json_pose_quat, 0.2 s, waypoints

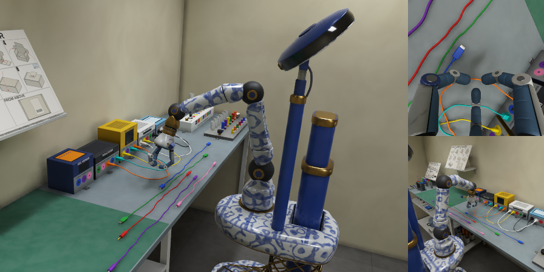R 481 168 877, 18 35 -92, 96 12 24, 23, tips 0 -19 133, 17 10 133, -17 10 133. Base. Camera -182 1572 1573, 29 -90 -33, -94 -34 8
{"arm": {"position": [0.481, 0.168, 0.877], "rotation": [0.042, -0.633, -0.748, -0.195], "gripper": 0.023, "thumb": [0.000, -0.019, 0.133], "index": [0.017, 0.010, 0.133], "middle": [-0.017, 0.010, 0.133]}, "base": [0.000, 0.000, 0.000]}

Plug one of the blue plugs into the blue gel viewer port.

{"arm": {"position": [0.448, 0.168, 0.860], "rotation": [0.091, -0.535, -0.817, -0.195], "thumb": [0.000, -0.020, 0.133]}}
